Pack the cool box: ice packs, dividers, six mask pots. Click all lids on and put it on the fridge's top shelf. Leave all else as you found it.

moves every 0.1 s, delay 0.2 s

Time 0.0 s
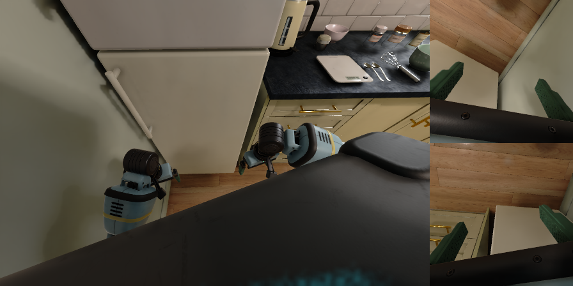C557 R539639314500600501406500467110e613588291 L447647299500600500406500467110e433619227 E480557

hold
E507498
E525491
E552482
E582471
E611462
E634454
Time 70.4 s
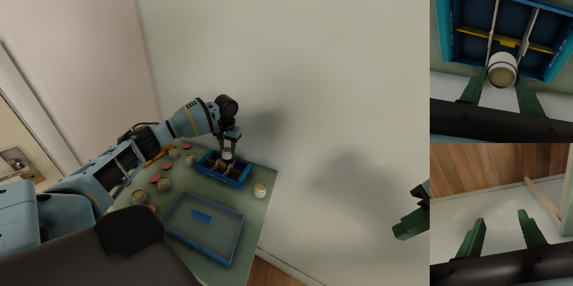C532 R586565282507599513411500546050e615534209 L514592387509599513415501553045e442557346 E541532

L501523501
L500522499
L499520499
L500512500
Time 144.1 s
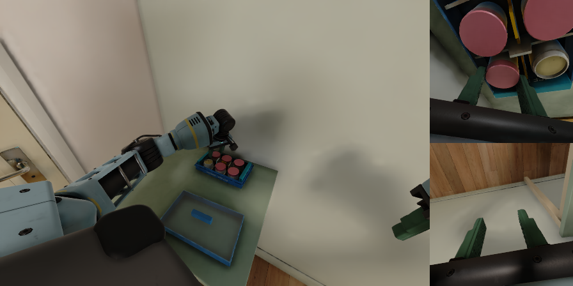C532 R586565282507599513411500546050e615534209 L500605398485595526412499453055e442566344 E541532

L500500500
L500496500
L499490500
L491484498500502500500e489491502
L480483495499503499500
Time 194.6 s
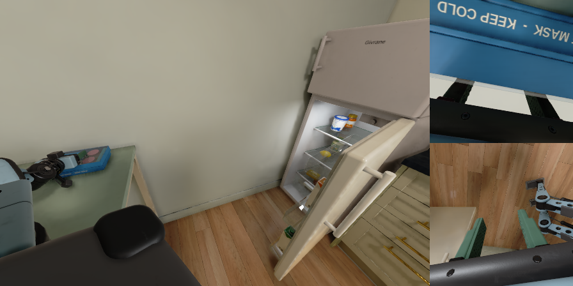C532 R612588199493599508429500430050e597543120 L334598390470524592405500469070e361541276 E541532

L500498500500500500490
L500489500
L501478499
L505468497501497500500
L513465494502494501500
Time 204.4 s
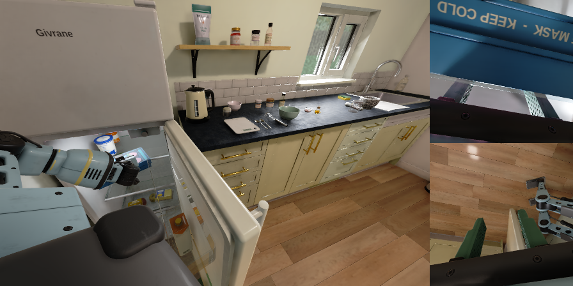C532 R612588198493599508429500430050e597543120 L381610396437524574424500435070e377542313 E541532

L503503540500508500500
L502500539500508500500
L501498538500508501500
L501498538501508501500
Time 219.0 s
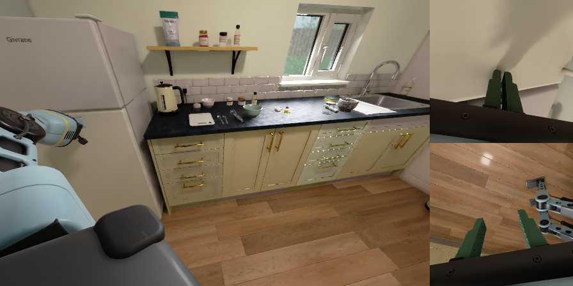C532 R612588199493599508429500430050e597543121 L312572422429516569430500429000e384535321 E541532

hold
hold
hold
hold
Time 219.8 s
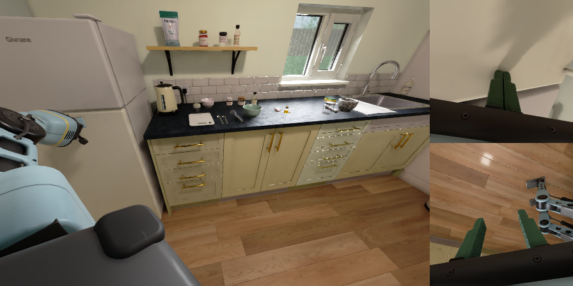C532 R612588199493599508429500430050e597543121 L312572422429516569430500428000e384535321 E541532

hold
hold
hold
hold
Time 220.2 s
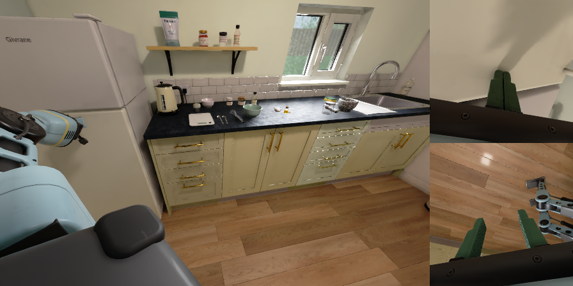C532 R612588199493599508429500430050e597543121 L312572422429516569430500428000e384535321 E541532

hold
hold
hold
L510501493
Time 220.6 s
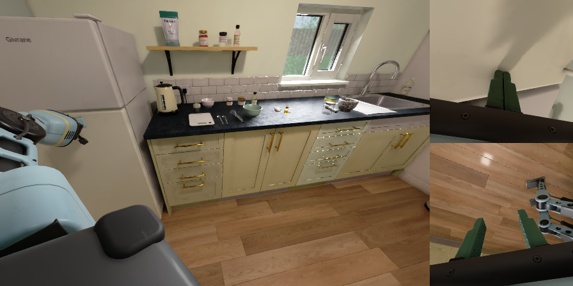C532 R612588199493599508429500430050e597543121 L312572422429516569430500428000e384535321 E541532

L520501483
L527499473
L531500467500500500540
L533500465500499500540e506460485
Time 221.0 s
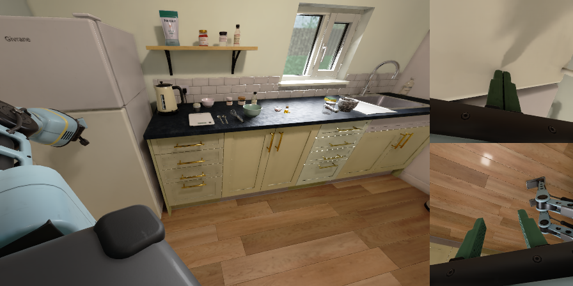C532 R612588198493599508429500430050e597543120 L316573419430516569430500429000e384528319 E541532

L533500466500499499540e507465486
L530500470499500500529e506473487
L524500476e504481490
L514500486e503490495
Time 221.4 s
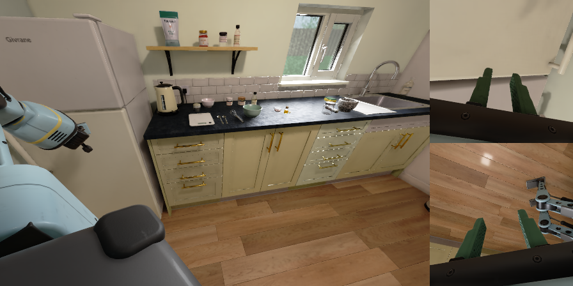C532 R612589199493599508429500430050e597543120 L330572405429516569430500428036e386511312 E541532

hold
hold
hold
hold
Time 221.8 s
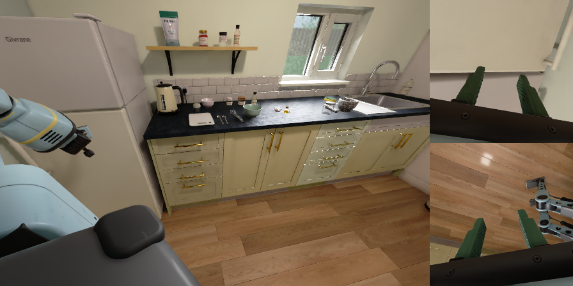C532 R612588199493599508429500430050e597543120 L337572398429516569430499429050e387506310 E541532

hold
hold
hold
hold
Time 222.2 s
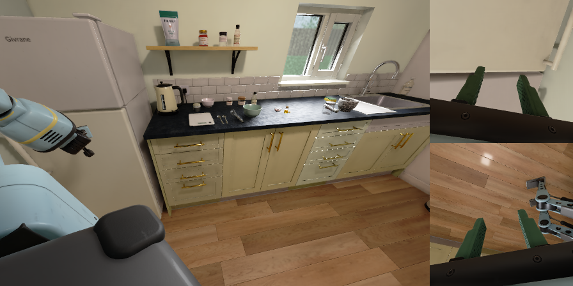C532 R612588199493599508429500430050e597543120 L337572398429516569430499429050e387506310 E541532

hold
hold
hold
hold
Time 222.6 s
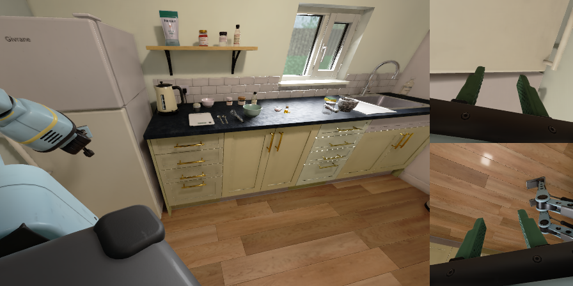C532 R612588198493599508429500430050e597543120 L337572398429516569430499429050e387506310 E541532

done
